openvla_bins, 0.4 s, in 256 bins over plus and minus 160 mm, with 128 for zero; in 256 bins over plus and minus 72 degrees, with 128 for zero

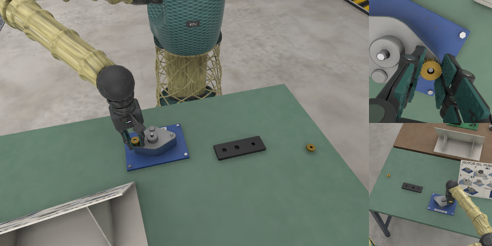R -159 51 716, 2 64 77, -93 29 -22, 24. Camera 664, -2 -63 -78

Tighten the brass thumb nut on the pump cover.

128 128 128 131 179 189 28
